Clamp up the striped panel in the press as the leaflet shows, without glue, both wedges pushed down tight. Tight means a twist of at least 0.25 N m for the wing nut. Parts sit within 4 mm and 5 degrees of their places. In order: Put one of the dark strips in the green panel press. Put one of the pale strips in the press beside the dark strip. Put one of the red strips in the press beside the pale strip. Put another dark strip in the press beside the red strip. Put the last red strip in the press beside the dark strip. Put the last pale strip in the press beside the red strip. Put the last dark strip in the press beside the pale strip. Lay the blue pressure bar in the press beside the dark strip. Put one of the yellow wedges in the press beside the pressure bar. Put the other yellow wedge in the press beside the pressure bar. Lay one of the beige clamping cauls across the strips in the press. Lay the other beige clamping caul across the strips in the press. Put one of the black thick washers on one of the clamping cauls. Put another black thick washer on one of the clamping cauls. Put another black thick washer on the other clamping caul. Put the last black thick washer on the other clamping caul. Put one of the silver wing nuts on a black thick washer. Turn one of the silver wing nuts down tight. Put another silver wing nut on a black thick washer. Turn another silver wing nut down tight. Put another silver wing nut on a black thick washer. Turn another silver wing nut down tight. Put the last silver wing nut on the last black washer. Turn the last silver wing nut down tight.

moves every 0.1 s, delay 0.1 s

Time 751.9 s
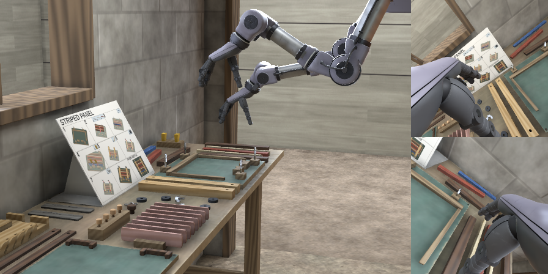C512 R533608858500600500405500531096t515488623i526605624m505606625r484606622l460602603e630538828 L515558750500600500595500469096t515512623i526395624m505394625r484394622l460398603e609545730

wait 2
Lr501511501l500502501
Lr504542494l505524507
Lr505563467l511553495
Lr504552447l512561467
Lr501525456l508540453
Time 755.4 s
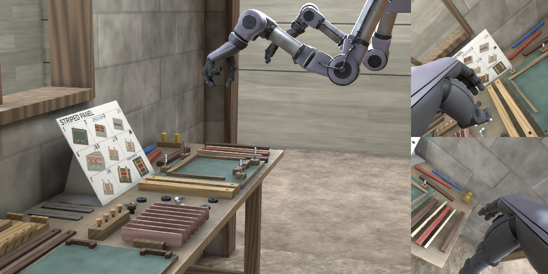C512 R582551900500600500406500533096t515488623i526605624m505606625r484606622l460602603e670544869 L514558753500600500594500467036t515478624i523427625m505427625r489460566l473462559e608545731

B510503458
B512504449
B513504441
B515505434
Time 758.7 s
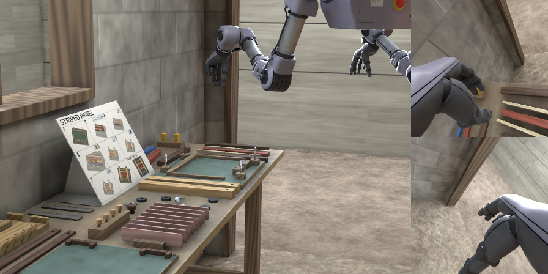C512 R673568935500600500462500592096t515488623i526605624m505606625r484606622l460602603e709558847 L518574887500600500539500408036t515478624i523427625m505427625r489460566l473462559e564559802

R500520500e500521500 L500520500e500521500
R500521500e500521500 L500520500e500521500
R500519500e500520501 L500519500e500520500
R500519500e500520501 L500519500e500520500
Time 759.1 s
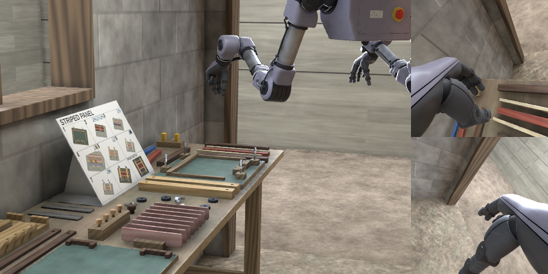C512 R673577935500600500462500592096t515488623i526605624m505606625r484606622l460602603e709567847 L518583887500600500539500408036t515478624i523427625m505427625r489460566l473462559e564568802

R500520500e500520500 L500521500e500521500
R500520500e500520500 L500520500e500520500
R500520500e500520501 L500520500e500520500
R500515500e500519503 L500515500e499519502
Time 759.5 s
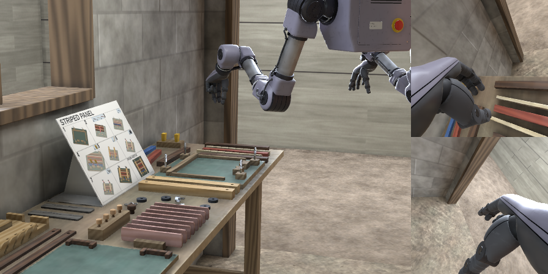C512 R673586935500600500461500592096t515488623i526605624m505606625r484606622l460602603e709576847 L518592887500600500539500408036t515478624i523427625m505427625r489460566l473462559e564577802

R500508500e501513504 L500508500e499514502
hold
hold
hold
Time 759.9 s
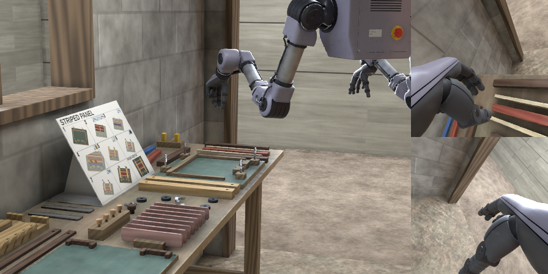C512 R673589935500600500461500592096t515488623i526605624m505606625r484606622l460602603e709582848 L518595887500600500539500408036t515478624i523427625m505427625r489460566l473462559e564583803

R500501500
hold
L494500497500497500500
L482499492500491500500
L469498487500484500500
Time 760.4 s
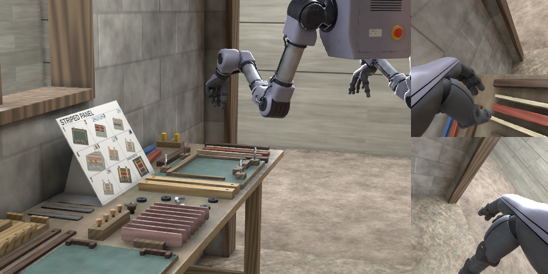C512 R673589935500600500461500592096t515488623i526605624m505606625r484606622l460602603e709582848 L517595887500600500540500408036t515478624i523427625m505427625r489460566l473462559e563583802

L458497483500479500500
L453497480500476500500
L450499479500474500500
L448501478500473501500
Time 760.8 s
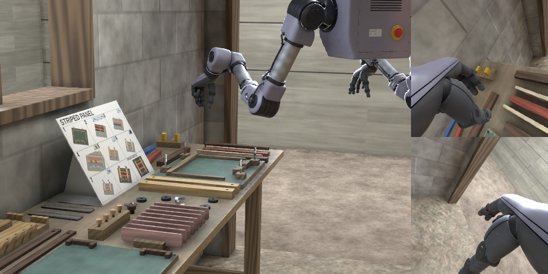C512 R673589935500600500461500592096t515488623i526605624m505606625r484606622l460602603e709582848 L500594880501600500565500424036t515478624i523427625m505427625r489460566l473462559e553580797

L449504478500473501500
L453513480500475501500
L463529484499481500500
L477543490499488500500
